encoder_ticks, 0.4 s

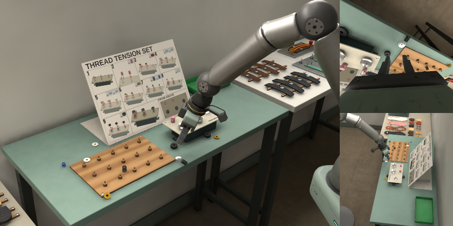R joints 21 28 -10 111 16 23 -19, 524 -257 928, 30 -13 -94, 39 92 0, 34. Torso joints 517. Base. Camera 745 866 1685, -13 -85 -50, -99 13 4
2285,2368,1939,3313,2232,2307,1826,34,517,0,0,2048

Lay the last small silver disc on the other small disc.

2308,2397,1996,3339,2257,2220,1784,31,517,0,0,2048
